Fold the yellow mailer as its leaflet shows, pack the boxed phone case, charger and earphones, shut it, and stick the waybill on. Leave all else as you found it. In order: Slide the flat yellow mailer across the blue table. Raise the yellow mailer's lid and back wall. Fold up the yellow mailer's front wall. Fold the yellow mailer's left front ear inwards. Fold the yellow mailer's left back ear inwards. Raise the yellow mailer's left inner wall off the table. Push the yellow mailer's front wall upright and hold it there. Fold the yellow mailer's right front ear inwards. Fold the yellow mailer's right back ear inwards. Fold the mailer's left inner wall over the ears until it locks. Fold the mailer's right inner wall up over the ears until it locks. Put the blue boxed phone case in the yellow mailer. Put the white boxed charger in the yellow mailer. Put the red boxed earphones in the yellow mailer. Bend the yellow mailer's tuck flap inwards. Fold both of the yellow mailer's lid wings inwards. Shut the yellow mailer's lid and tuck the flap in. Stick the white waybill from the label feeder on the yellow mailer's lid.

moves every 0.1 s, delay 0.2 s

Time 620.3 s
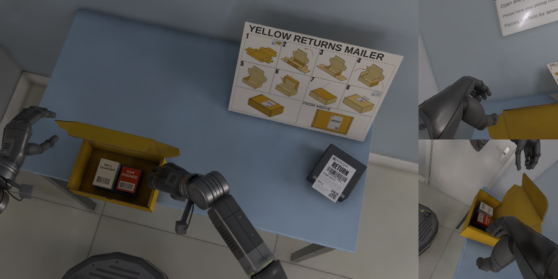C571 R481800312494600502412493547062t515508624i521585626m504585625r488587622l473588609e546757236 L411759343548570552508555417042t515482625i521425625m503425625r488425622l472423609e320779296

R518492495495516510500 L476509522484504490500
R519492496496517510500 L477513522483504490500e476483484
R519491498496517510500 L479518519484504491500
R519490500496516510500 L481521517484504491500
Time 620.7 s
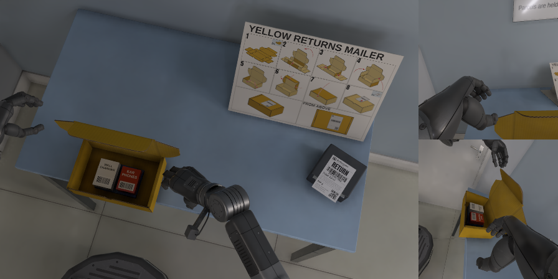C571 R488797309479598499428485568062t515508624i521585626m504585625r488587622l473588609e549754225 L401762351561573531509533406042t515482625i521425625m503425625r488425622l472423609e307772289

R518490502496516510500 L485526511484504491500
R517491503496516510500 L489528507486503491500
R517490505496516510500 L492531500492502495500
R516490507496516510500 L494529496
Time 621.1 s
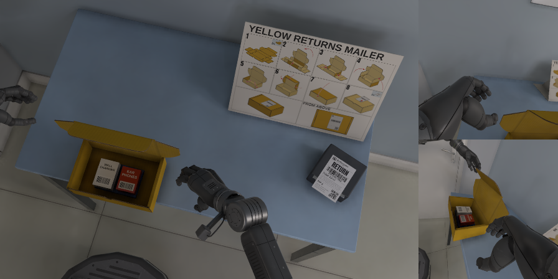C571 R495793309464593501449480584062t515508624i521585626m504585625r488587622l473588609e551749216 L393771358572569510506508401042t515482625i521425625m503425625r488425622l472423609e300767284

R514490509496516510500 L497518495500500500500
R512491512495516510500 L499506498
R509491514495516510500
R507492516496517510500
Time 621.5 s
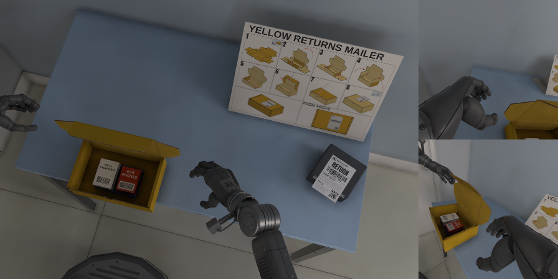C571 R502789312451587506474479594062t515508624i521585626m504585625r488587622l473588609e551747212 L391782357575566504504501400042t515482625i521425625m503425625r488425622l472423609e298769279

R505493517496517510500
R502494517496516510500
R499495517496516510500
R497496517496516510500
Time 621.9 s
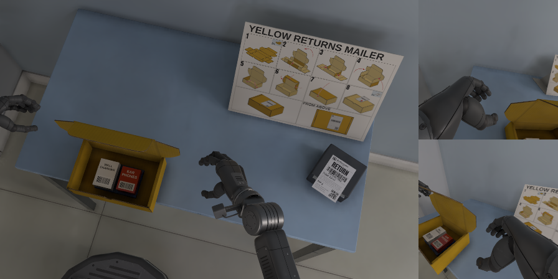C571 R505786318442581512497483599062t515508624i521585626m504585625r488587622l473588609e551747213 L391782357575566504504501400042t515482625i521425625m503425625r488425622l472423609e298769279

R495497517496517510500
R494498517496517510500
R493498517496517511500
R493498516496515510500
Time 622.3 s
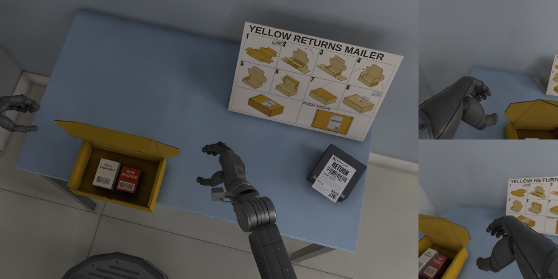C571 R504783327434571524526492596062t515508624i521585626m504585625r488587622l473588609e551748216 L391782357575566504504501400042t515482625i521425625m503425625r488425622l472423609e298769279

R495499510498510506500
R499499503
hold
hold
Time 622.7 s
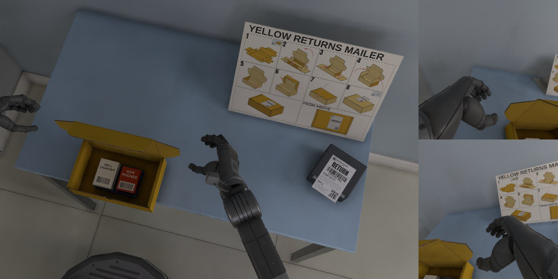C571 R501783333431564534545500589062t515508624i521585626m504585625r488587622l473588609e550751221 L391782357575566504504501400042t515482625i521425625m503425625r488425622l472423609e298769279

hold
hold
L500500499
L500500498
hold
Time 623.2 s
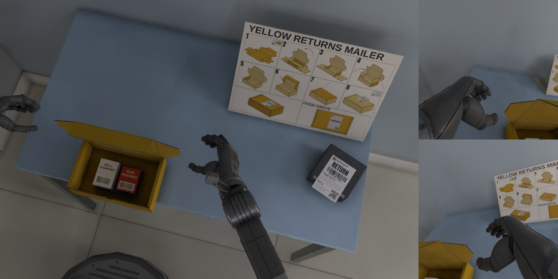C571 R501783333431564535546500589062t515508624i521585626m504585625r488587622l473588609e550751221 L391782357575566504504501400042t515482625i521425625m503425625r488425622l472423609e298769279

hold
hold
R486498500500501500500t500505500i500495500m500494500r500495500l500495500e500500505 L513498498500501500500t500493500i500505500m501505500r500505500l501506500
R473498501t500511500i500490500m500489500r500489500l500489500 L525497496
R470498503500501500500t500512500i500489500m500488500r500488500l500489500 L529498495m500505500r500505500l500506500
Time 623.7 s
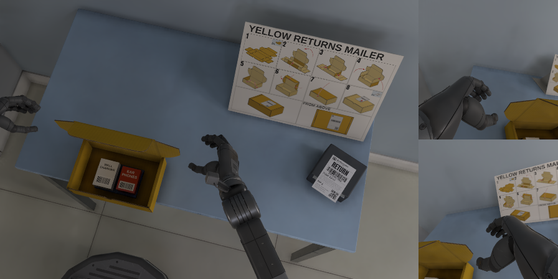C571 R501783333431564535546500589062t515508624i521585626m504585625r488587622l473588609e550751221 L391782357575566504504501400042t515482625i521425625m503425625r488425622l472423609e298769279

R475499504t500511500i500488500m500488500r500488500l500490500 L525499495t500499500i500500501m500501500r500504500
R476499504t500509500i500494500m500495500r500495500l500496500 L524499494t501493498i500503499m500502499
R477499504t500502500i500494500m500495500r500494500l500496500 L522499494t500499500i500502500m500502500
R485499503t500503500l500496500 L514499496t500496499i500503499
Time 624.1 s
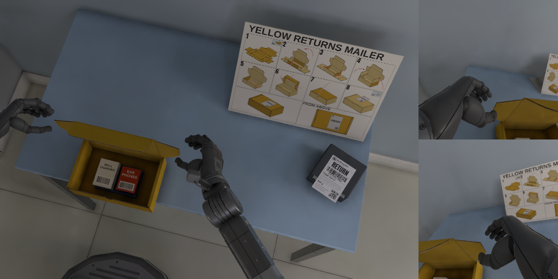C571 R490782335432564536547501588039t515520624i521574626m504573625r488574622l473576610e549754226 L402782355575566503504501400031t515475625i521429625m504430625r488430622l472429609e305775284

R495499501t500502499i500496499 Lt501493498i500504499m500502499
Rt500509498i500494499m500497499 L500499499t500499500i500500501m500501500
Rt500501500i500499500m500499500 Lt500503501i500500501
Ri500502500m500501500 Lm500499501
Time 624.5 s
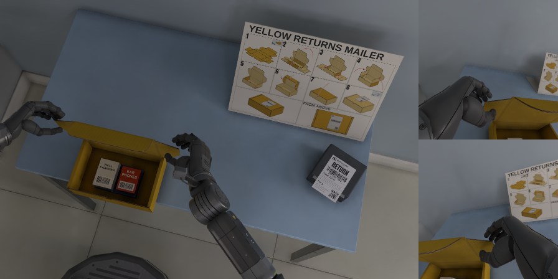C571 R484782336432564536547501588029t515524624i521568626m504568625r488569622l473571610e548757230 L408782353575566503504501400023t515471624i521432625m504432625r488432622l472429609e310778287

hold
Rt500503500i500495500m500495500r500494500l500495500 Lt500496500i500506500m500505500r500505500l500505500
Ri500496500m500495500 Lt500495500
Rt500505500i500496500m500495500r500494500l500495500 Lt500495500i500506500m500506500r500505500l501505500
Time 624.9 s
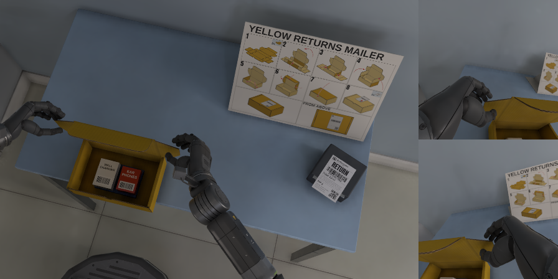C571 R484782336432564536547501588027t515526624i521568625m504568625r488568622l473570610e548757230 L408782353575566503504501400026t515473624i521432626m504432625r488432622l472429609e310778287

Rt500504500i500495500m500495500r500494500l500494500 Lt500496500i500507500m500505500r500505500l501505500
Rm500495500r500494500l500494500 Lt500496500i500506500m500505500r500505500l500505500
Rt500503500i500495500m500495500r500494500l500494500 Lt500496500i500507500m500506500r500505500
Rt500504500i500495500m500495500r500494499l500494499 Lt500496500i500507500m500506500r500505500l500504500
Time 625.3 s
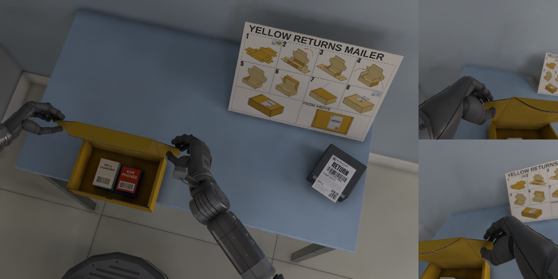C571 R484782336432564536547501588017t515531624i521563625m504562625r488561622l473564610e548757230 L408782353575566503504501400014t515468624i521439626m504439626r488438622l473435609e310778287

Ri500495500m500495500r500499499l500494500 Lt500495500i500506500m500506500r500505500l500504500
R499499499t499504500i500495500m500495500l500494500 Lt500495500m500506500r500505500l500504500
Rt499499500i500494500m500495500 Lt500498500i500504499m500502499r500506500l500505500
Rt500506498i499497499m500499499l500497500 Lt501488495i499509496m500504497r500507500l500509500
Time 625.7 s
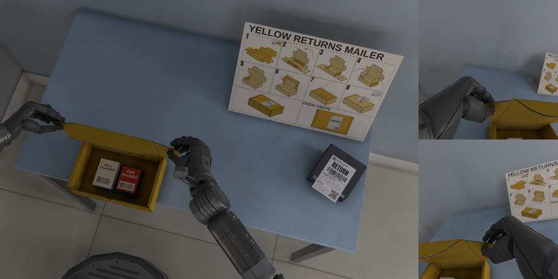C571 R484782336432564536547501588007t516534624i521556626m504556626r488555622l473557609e548757230 L408782353575566503504501400003t515464625i521447626m504445626r488444622l472441609e310778287

Rt502519493i499492496m500496497r500498499 Lt503475489i498515494m501507496r500506500
Rt504530486i499487492m501494495r500497499 Lt504466482i498519491m501509495
Rt504530486i499486493m501491495 Lt504470485i499517492m501508496r501505498l501502500
Ri498485493m501490495r501496499l500498500 Lt504469484i500519491r501506497
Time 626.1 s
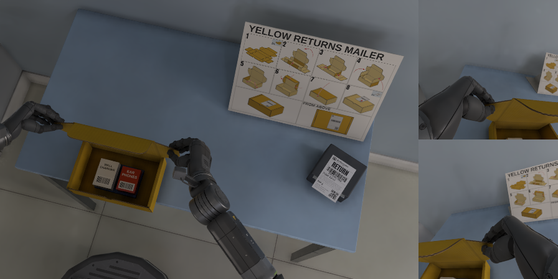C571 R484782336432564536547501588000t515537624i521551625m504554625r488557621l473552610e548757230 L408782353575566503504501400000t515462624i520450625m504447625r487450622l472449609e309778287

hold
Ri497484492
Rr500497499
hold
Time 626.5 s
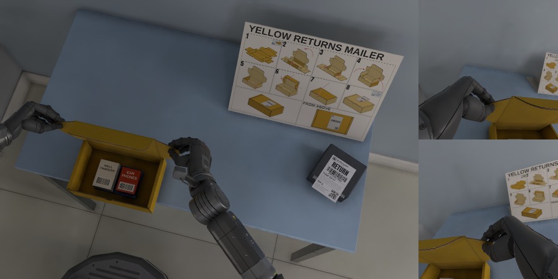C571 R484782336432564536547500588000t516540623i525551624m505553625r488556621l473551610e548757230 L408782353575566503504501400000t516461624i521450626m505447625r487451622l472451609e310778287

hold
R499501496499508500500 L500500496499493500500
R498502493499515500500 L499501492499485500500
R496502490500519500500 L500501489500481500500
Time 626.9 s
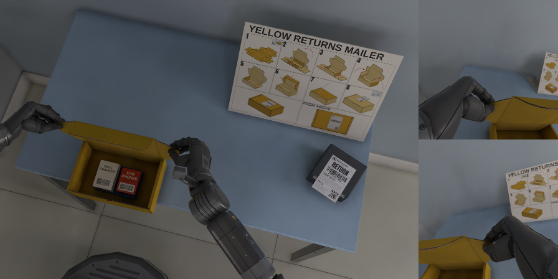C571 R484782336432564536547500588000t514540623i518551624m504553625r488555621l473550610e548757230 L408782353575566503503501400000t516461624i522450626m505447625r487451622l472451609e310778287

R495502489500520500500 L500501489500481500500r502507497e515517499
R494502490499520500500 L501502489499481499500e519517501
R493502490499520500500t505527487r501495498 L502502488499480499500e524518503
R491502489499519501500 L504501487499480500500e530519505
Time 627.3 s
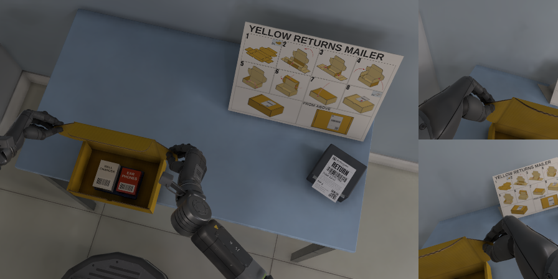C571 R483782333443564551567500574000t514540623i518551624m504553625r488556621l473550610e545763231 L407782350572566521527501404000t516461624i522450626m505447625r486450623l472451609e314784286

R489502489500519501500 L506501486499481500500r502509495
R487502491500519500500 L508501486500482499500
R487501492499516500500e476519530 L509501488500484499500
R490501495499510501500e484510520 L507501492499490500500
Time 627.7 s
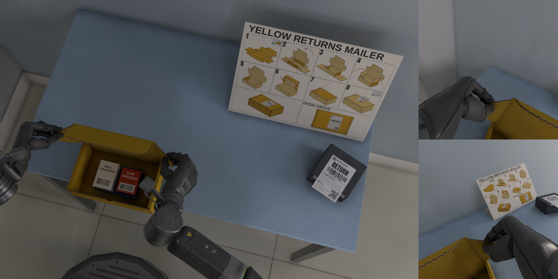C571 R481782330457564564583500556000t514540623i518551624m504553625r488556621l473550610e540771239 L408782346565566538550501413000t516461624i522450626m505447625r486450623l472451609e326792288

R495501498
hold
hold
R494501503499503500500t505524489i502486494m500492496r500498499 L507501501500497499500t501473487i497517492m500506497r503508496
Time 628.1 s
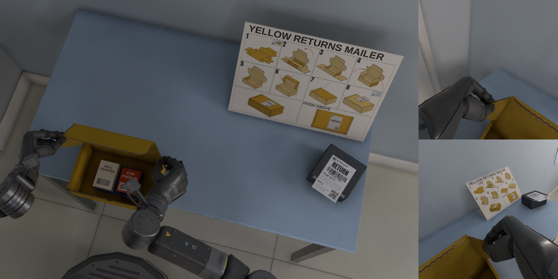C571 R478782328469563571592501539000t515540623i518552624m504553625r488554621l473550610e533776247 L410782343556566550565501424000t516461624i522450626m505448625r486451622l472451609e335796289

R489501506499506500500t504520491i502489495m500493496r500499499 L513501503500495499500t500477490i497515494m499504498
R487501511500505500500t503517493i500491496m500494497 L517501507499496500500t499480491i498514494r502506497
R487501516500503500500t500514495i497492497m500496499r499502501 L518501511t498482493i498513495m499501500r501502499
R488502519t500512496m500497500 L519502514t497484493
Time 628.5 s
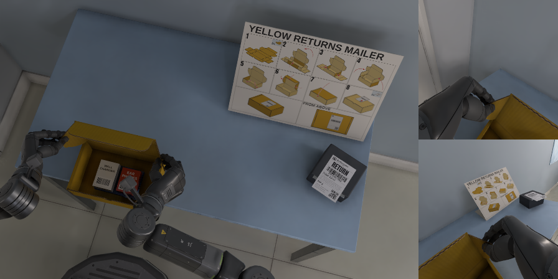C571 R476782328473564572594501534000t517540623i524553625m504552624r488553620l473550610e530778250 L412782343555565552569501427000t517461624i522449626m505449624r488453621l472451609e339796290

R489503520499500500500t499511496i500491497m500499500 L519502514500501500500t496484494m500498501r499497501e514497509
R491503516500499500500t498511496 L516503511t495486495i496513495m501501499
R491505510502499501500t496511496 L513505506501502499500r499498501
R490508498503497502500t495510496i499490496m501500500 L507509495502504498500t494486495
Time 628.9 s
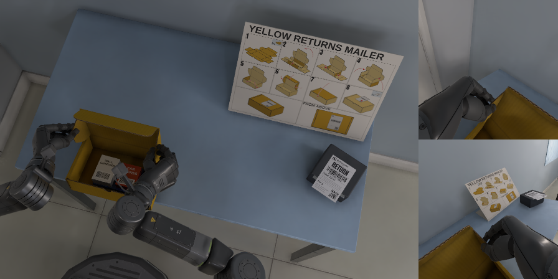C571 R473782335476563574595500530000t519539624i521555626m504551624r487554621l473550610e524779257 L418782348553565554571500429000t519462624i523446627m504449624r489455620l472451609e347796294

R489512488504496502500e505506487 L502514485503505497500
R489517482505495502500t494509496e507508482 L499518480503505496500t494486495i500513496
R489520481506495503500m500498499e507510478 L499522479503505495500
R490523482506494504500 L499524480504505494500
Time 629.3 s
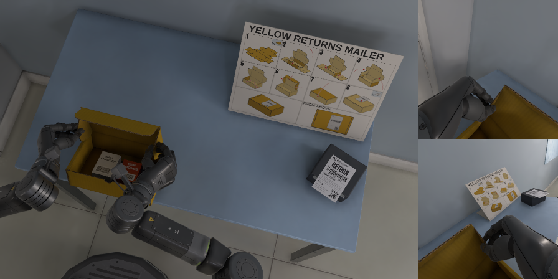C571 R472784335476560576595500530002t519539624i521557626m504553625r487554621l473550610e524781256 L420783348556562556570501429001t517463625i520446627m505450624r488453621l472451609e346797292

R491522484507495504500t498509497 L499523483505505494500i500514495
R492523486507496504500 L499524485504504494500
R493523487506496503500 L499524486504503495500e479504478
R495524491504496503500 L500525490502504496500t502484494
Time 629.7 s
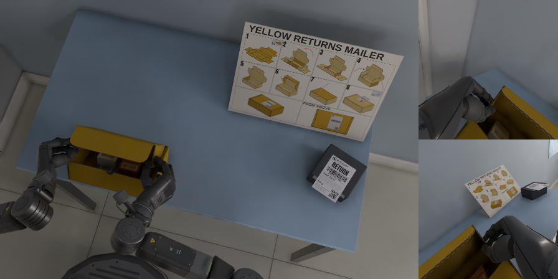C571 R470791328471550582594500533004t515537624i522558626m504554626r487554621l473550610e527785246 L418791340562552558568501426003t514464625i520444627m505448624r488453621l472451609e336802281

R496524496502496503500t501514495m500495498 L501525496501505497500
R497512500 L502513499
R496505499500497501500
hold
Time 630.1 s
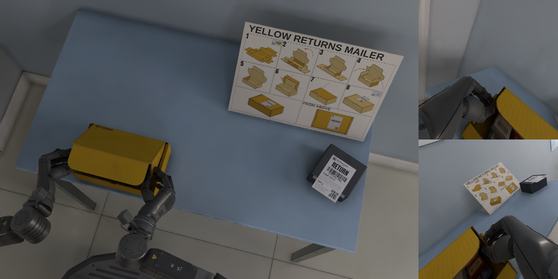C571 R469799323468542585593500536005t514536624i522558626m504554626r487555621l473550610e528788237 L416798336567544559566501425003t514465625i521445627m505449624r488453621l472451609e328803273

hold
hold
Rt503514495 L501502501t501488496i499511496m500501499
L500502501t500496499i500504499m500501500
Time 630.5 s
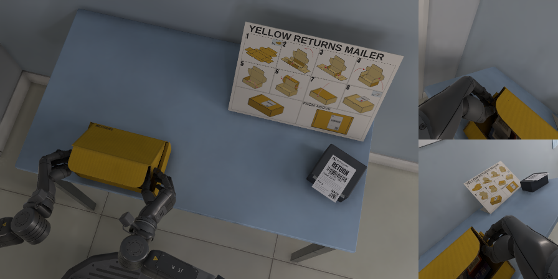C571 R469800323467541585593500536005t514536624i522558626m504555626r487555621l473550610e529788236 L416799335568544559565501424003t515465625i521444627m505448624r488453621l472451609e327803272

Lt500501500i500499500m500499500
L501501501499501500500t500501500i500498500m500498500r500498500l500498500
L501501501t500502500i500498500m500497500r500497500l500497500
R497501501 L501501500t500501499i500495500m500497500r500496500l500496500
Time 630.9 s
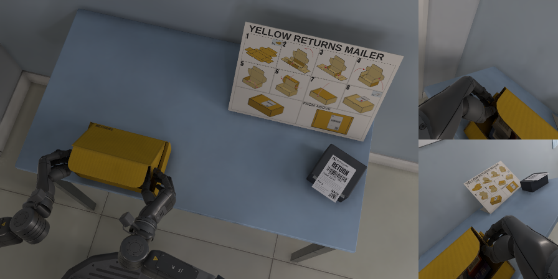C571 R469800323467541585593500536005t514536624i522558626m504555626r487555621l473550610e529788236 L416799335568544559565501424005t515466625i521444627m505448624r488453621l472451609e327802272

L500501495t500504499i499497498m500494500r500492500l500494500
L497501488t500509499i500486497m500488501r500487501l500483500
L493503480t500514500i500479495m500486501r500484501l500481500
L487502477t500516500i500476495m500485501r500482501l500479500e483496486
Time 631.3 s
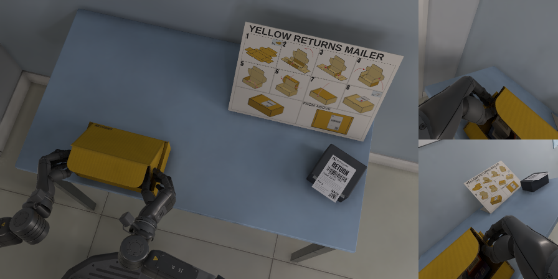C571 R469800323466541585593500537004t514536624i522557626m504555626r487555621l473550610e529788236 L416799335568544559565500424010t515469625i521442628m505445624r488449621l473447609e326803271

L472499488t500517500i500475497m500484501r500482501l500482500e467483490
L459495502500501501500t500514500i500487501m500483500r500480500l501485500e454469495
L466489510498505506500t500507500i501496503m499487500r500485500
L481484511497509511500
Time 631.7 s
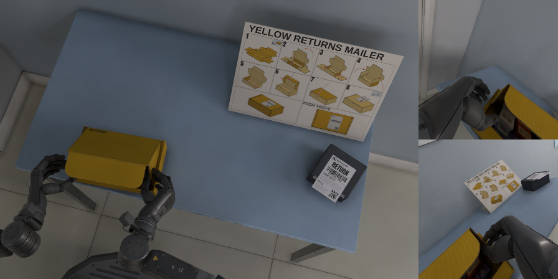C571 R468800323466541584593501537003t515537624i522556626m504554625r487555621l473550610e529788236 L409800327568544558565500424049t515486624i520417622m505427625r488428622l472423609e318800266

L491481511496510513500i500503502
L495481510496510514500m500499500l500499500
L496479510496511514500
Rt504513496i499491497 L498479510496511513500l500499500
